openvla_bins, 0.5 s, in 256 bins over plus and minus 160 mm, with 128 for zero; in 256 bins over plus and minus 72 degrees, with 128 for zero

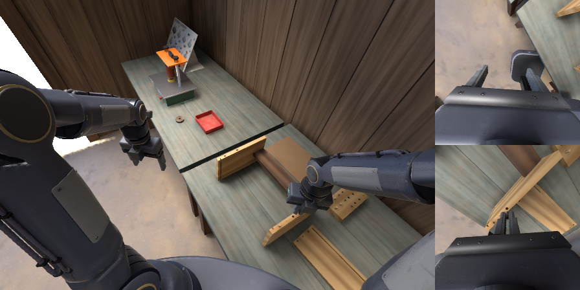R 256 206 651, 0 65 76, 98 15 -14, 6. L -227 64 685, -1 66 75, 98 16 -13, 86. Base. Head 12 49. Camera 841, 0 -65 -76

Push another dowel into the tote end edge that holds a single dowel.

128 140 143 128 128 128 0 128 128 128 128 128 128 199 128 128 128 128 128
